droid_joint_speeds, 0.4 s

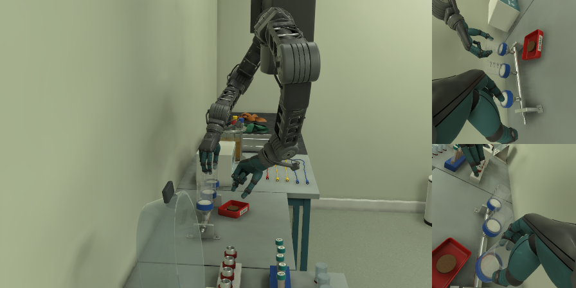R joints 30 36 -89 114 22 -44 17, 261 22 167, -1 0 -100, 34 94 -1, 46, tips 13 14 124, 24 75 125, 6 75 125, -10 40 59. L joints -49 77 -45 127 -77 -44 67, 139 291 176, 49 29 -82, -50 86 0, 37, tips 15 -11 125, 15 -82 126, 6 -44 74, -10 -40 66. Torso joints 620. Base. Camera 61 1831 718, 10 -97 -24, -99 -10 1

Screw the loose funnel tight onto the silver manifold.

[-0.96, -0.40, 0.57, 0.02, -1.53, -0.96, 1.57, 0.67, -0.001, -0.027, 0.010, 0.000, 0.013, 0.004, 0.001, 0.009, 0.003, 0.000, 0.003, -0.004, 0.00, 0.00, 0.00, 0.00, 0.00, 0.00, 0.00, 0.61, 0.000, 0.000, 0.000, 0.000, 0.000, 0.000, 0.000, 0.000, 0.000, 0.000, 0.000, 0.000, 0.000, 0.000, 0.000, 0.000]
